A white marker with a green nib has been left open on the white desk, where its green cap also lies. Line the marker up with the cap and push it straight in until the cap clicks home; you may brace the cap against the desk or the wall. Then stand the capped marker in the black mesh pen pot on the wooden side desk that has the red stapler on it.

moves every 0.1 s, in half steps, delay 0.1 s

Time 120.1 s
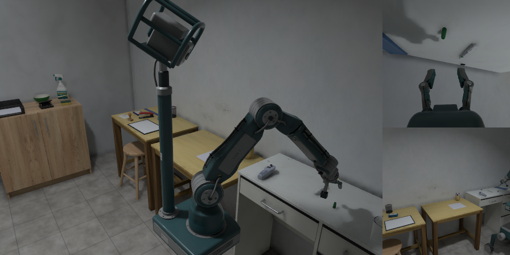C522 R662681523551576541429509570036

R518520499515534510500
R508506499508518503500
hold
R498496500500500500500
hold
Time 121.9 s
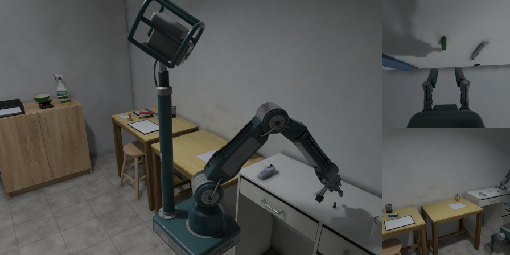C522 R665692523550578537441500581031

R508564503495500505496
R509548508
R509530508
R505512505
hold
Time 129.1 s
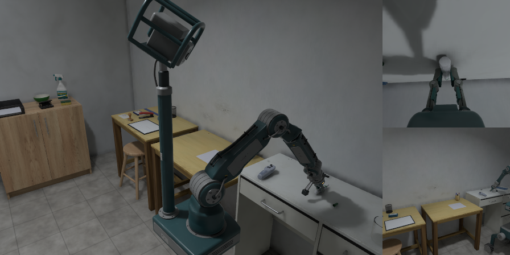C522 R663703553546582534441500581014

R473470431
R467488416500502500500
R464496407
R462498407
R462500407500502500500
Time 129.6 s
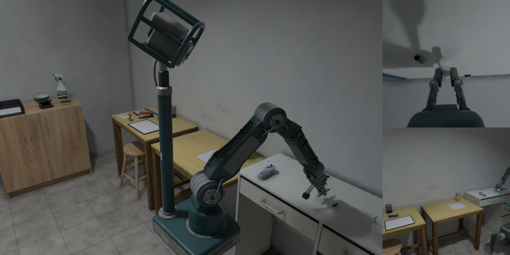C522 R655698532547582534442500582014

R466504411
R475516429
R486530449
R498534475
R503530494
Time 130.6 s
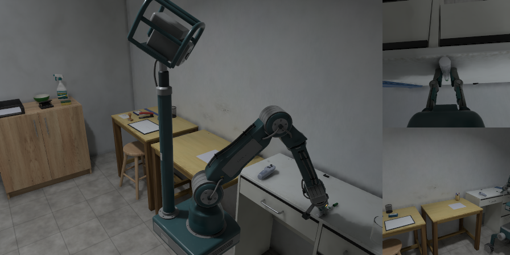C522 R650707514547582533443500582014

R517496509
R520496513
R520496513
R524498516
R529496521
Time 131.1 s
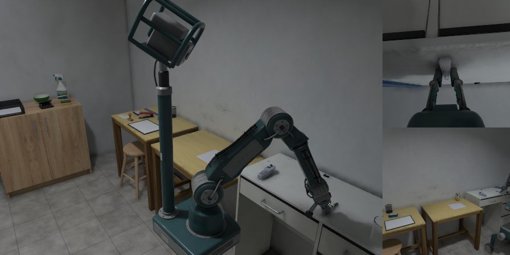C522 R655707516547582533443500582014

R538496528
R547496534
R554496539
R560496544
R564496545
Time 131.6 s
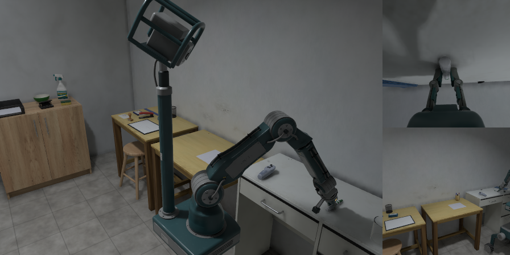C522 R667707526547582533443500582014

R565496547
R565496547
R563494547500498498500
R563496547
R564496545
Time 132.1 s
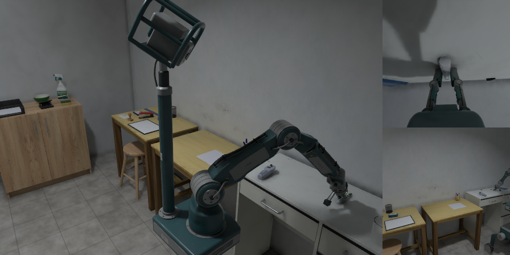C522 R685707538547582533442500581014

R562496544
R560496544
R549496536
R534496526
R516496513
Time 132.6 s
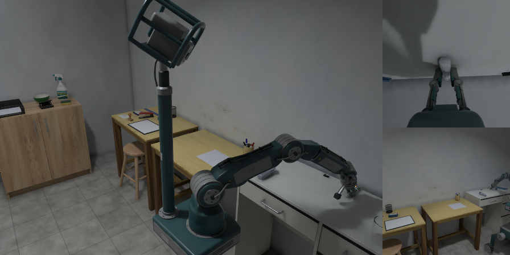C522 R702707550547582533442500581014

R504496503
hold
hold
R500496500
R504496503
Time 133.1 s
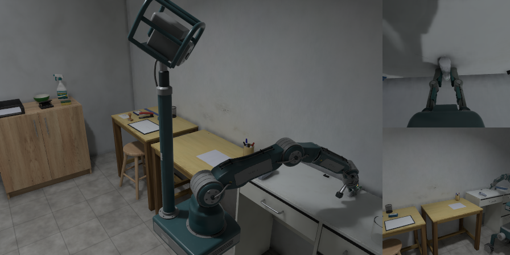C522 R703707551547582533442500582014

R507496507
R507496507
R507496505
R507496505
R507496507
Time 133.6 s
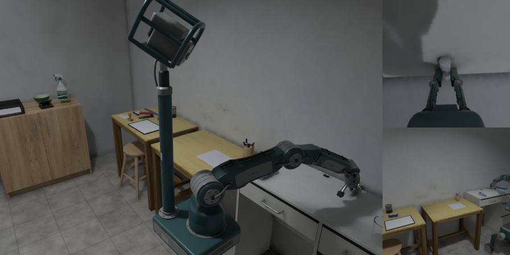C522 R705707552547582533442500581014

R507496507
R498496500
hold
hold
hold
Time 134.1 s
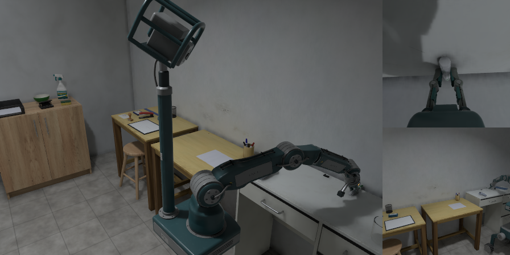C522 R705707553547582533442500581014

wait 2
R485490490500498500500
R471480479
R456462469496490497500
R447444465489480492500
R440430472480466487500
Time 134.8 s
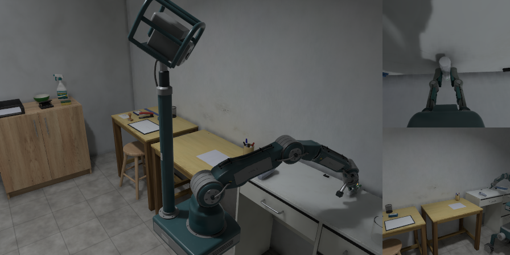C522 R697700547547582534436505577014

R436426483473454481500
R438438506467442478500
R443452527463434476500
R445462538461432475500
R447464538462434474500
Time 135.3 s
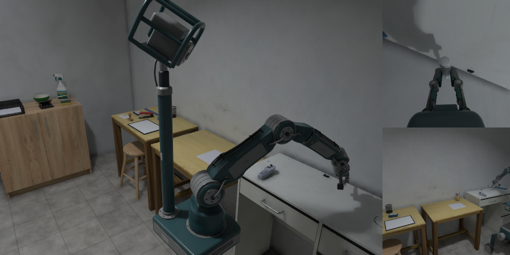C522 R683686548546582534413535534014

R449466538462434474500
R450466534463434476500
R450468534463432476500
R452470535463432476500
R452474535464434474500
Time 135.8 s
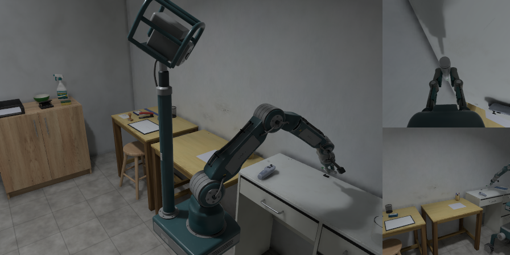C522 R669678559545583533425555463014

R452476535464434474500
R454480531463434476500
R454482531463434476500
R454482531464434474500
R454484531464432474500
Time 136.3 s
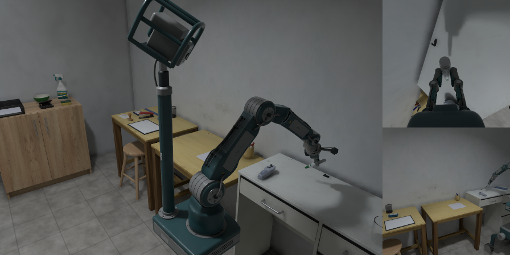C522 R657673568545583532479545413014

R456484531465432476500
R456488531465434476500
R459486528467440476500
R464488524471446481500
R473490518478458486500
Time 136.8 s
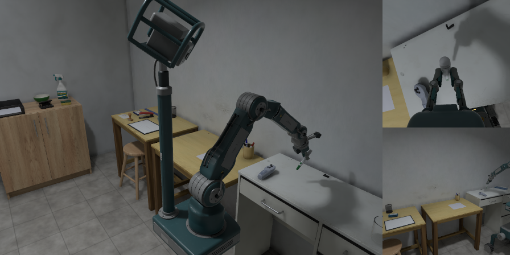C522 R644669577544584532547509412014

R480492511485472490500
R489494504493486495500
hold
R500498498500500500500
hold
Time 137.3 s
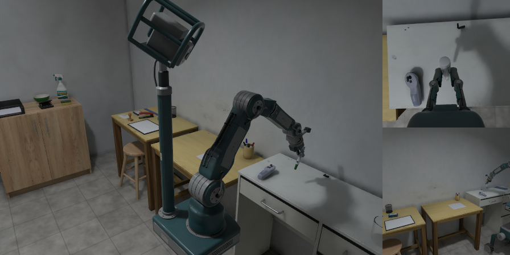C522 R642669579544584532558500419014

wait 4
R501496496
hold
hold
hold
B500501500
B500503500
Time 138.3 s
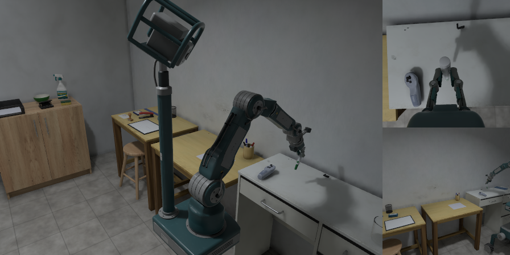C522 R642669579544584532558500419014

B500507500
B499512500
B499516499
B499520499
B498524500
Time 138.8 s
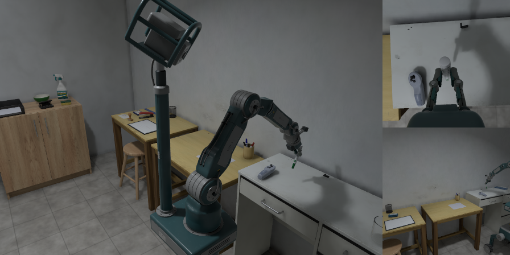C522 R638669583544584532558500419014

B498527500
B498530499
B498534499
B498537499
B498541499
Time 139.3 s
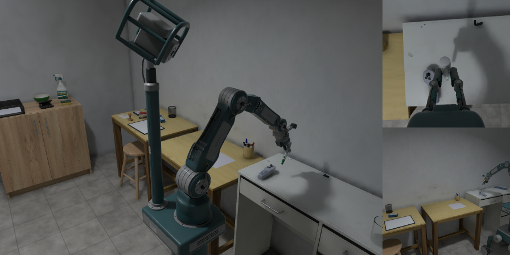C522 R626669596544584532558500419014

B497544499
B497547499
B497550499
B497553499
B496556499
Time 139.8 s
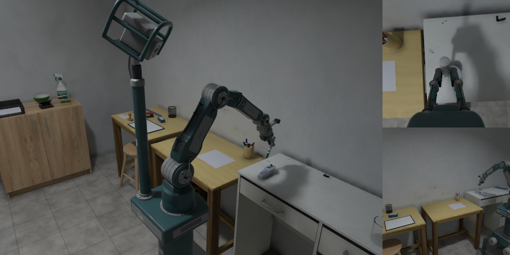C522 R609669615544584531558500418014

B496558498
B497561498
B497563499
B496566499
B495567498
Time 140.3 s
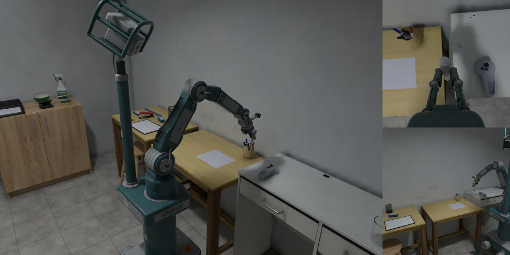C522 R587669640544584531557500418014

B496568498
B496570499
B496572499
B495573498
B495574498
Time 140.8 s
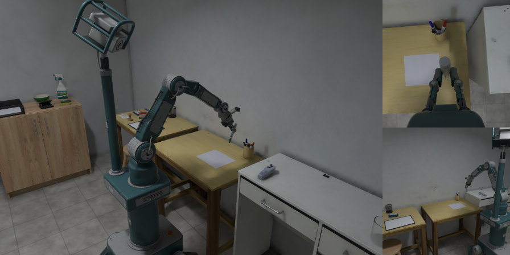C522 R561669668545584531557500418014

B495574498
B496575498
B496575498
B496575499
B495575499
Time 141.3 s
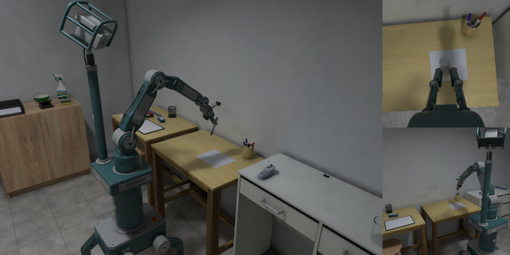C522 R534669698545584530556500417014

B495575498
B495575498
B496574498
B496573498
B496572499
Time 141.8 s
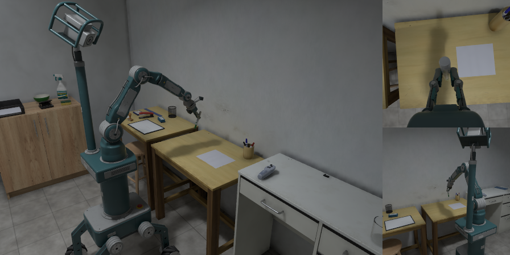C522 R508669728545584530556500417014

B495570499
B496568498
B496567498
B496565499
B496563499
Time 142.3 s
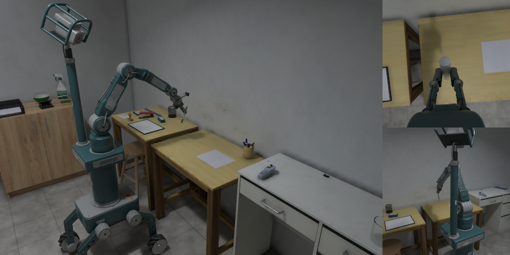C522 R484669756545584530555500417014

B496562498
B497559498
B497556499
B497553499
B496550499
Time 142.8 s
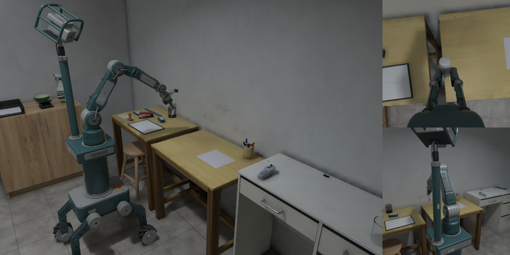C522 R464669780545584529555500416014

B497547499
B497545499
B498542499
B498538499
B498534499
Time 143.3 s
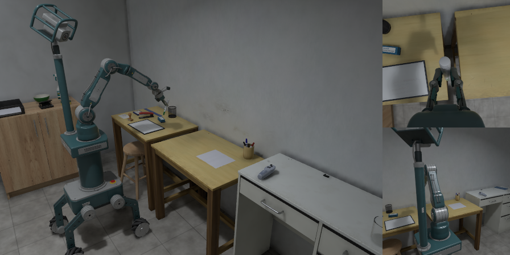C522 R449669798546584529554500416014

B498530499
B498527500
B498524500
B499520499
B499516499
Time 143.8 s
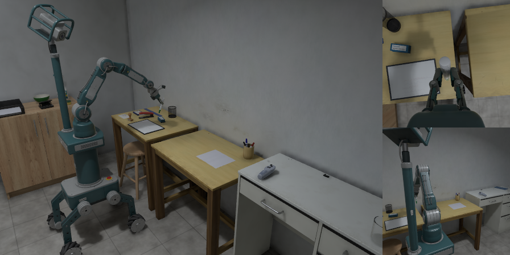C522 R439669809546584529554500416014

B499512500
B499508500
B500504500
hold
hold
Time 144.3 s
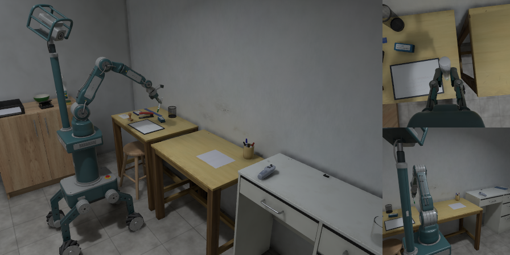C522 R437669811546584529554500416014

hold
hold
hold
B503503500
B512510499
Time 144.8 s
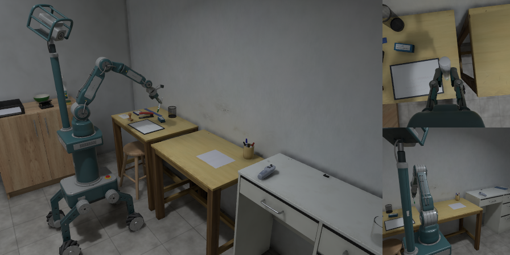C522 R437669811546584529554500416014

B524521497
B535530496
B540535496
B539534496
B534529496
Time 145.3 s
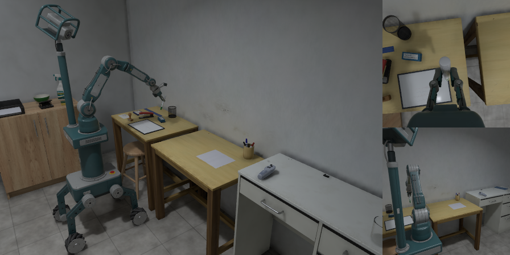C522 R444669833546584529553500415014

B524520497
B512509499
hold
hold
hold
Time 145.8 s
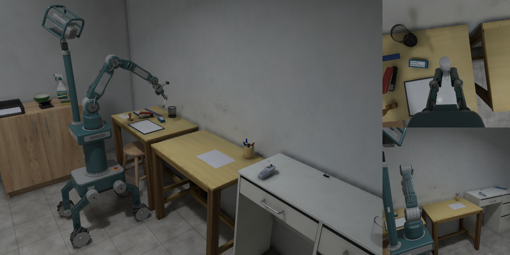C522 R447669840546584528553500415014

hold
hold
hold
hold
hold
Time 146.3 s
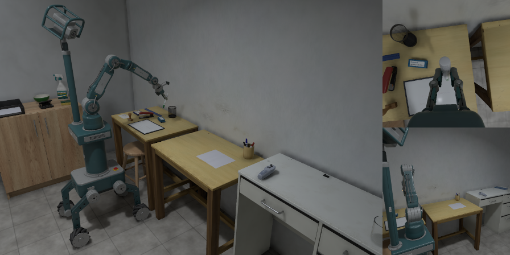C522 R446669841546584528553500415014

hold
R498500512500498500500
R497504530500496498500
R496510550502494498500
R497512566505490497500
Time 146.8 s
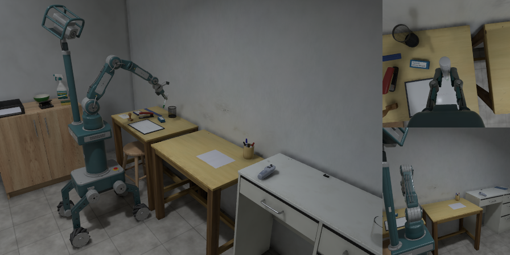C522 R446670847546584530555500416014

R497518581503488496500
R495520594503488496500
R492520596505486497500
R492520596505486497500
R494520596505486497500
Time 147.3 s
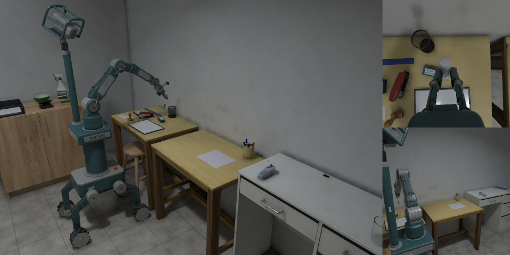C522 R445676872544581538564500424014

R495520594503486496500
R496518586503488496500
R496514574505490497500
R497510554505492497500
R498504536
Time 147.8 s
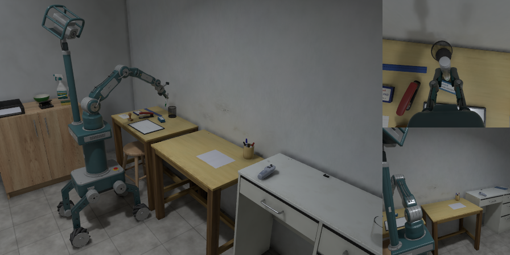C522 R444682895542579544572500431014

R499500516
R500498502500498500500
hold
R499496496
R500496498
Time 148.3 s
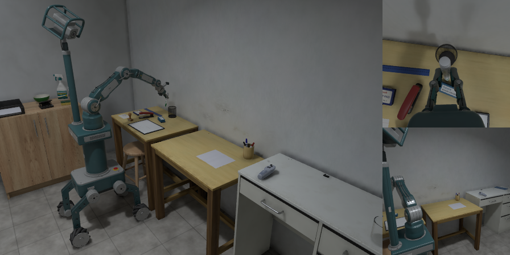C522 R444683897542579545573500432014

R511496510502500498500
R525498522505500497500
R542502541505500495500
R552506553507500495500
R547532548507502495500
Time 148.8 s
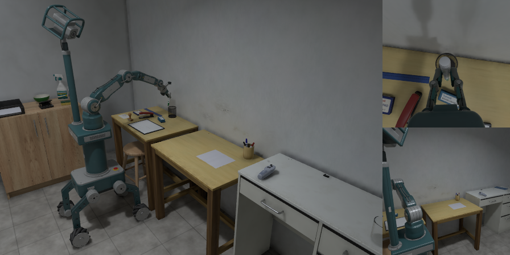C522 R452684906544576547573500432014

R535558532505502495500
R517578517
R504582503
R499580496
R497570495
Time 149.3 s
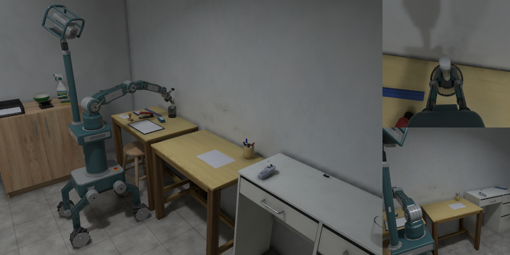C522 R457704911546574548572500431014

R499552496
R498532498
R498514498
hold
hold
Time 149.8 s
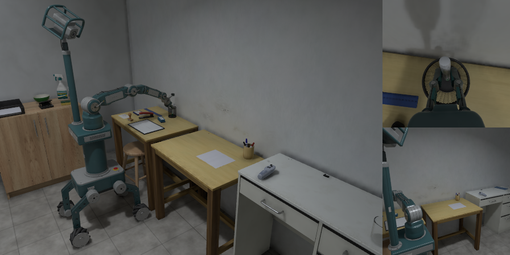C522 R457713911546574549572500431014

R499500496500500500510
R499500496500500500507
hold
hold
R498492498
